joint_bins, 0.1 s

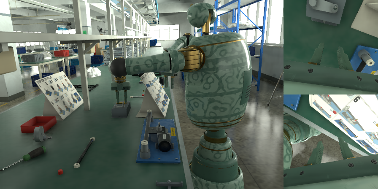R joints 116 31 -110 129 120 -85 45, 346 -98 180, 0 1 -100, 96 -27 -1, 41. L joints 93 37 -93 91 117 -100 25, 524 187 128, -1 -1 -100, -87 -50 1, 36. Torso joints 317. Base. Camera -345 1198 500, 56 -79 -25, -82 -57 -4

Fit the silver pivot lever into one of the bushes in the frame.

128 128 128 128 128 128 128 95 127 110 131 97 129 125 116 83 128 128 128 128
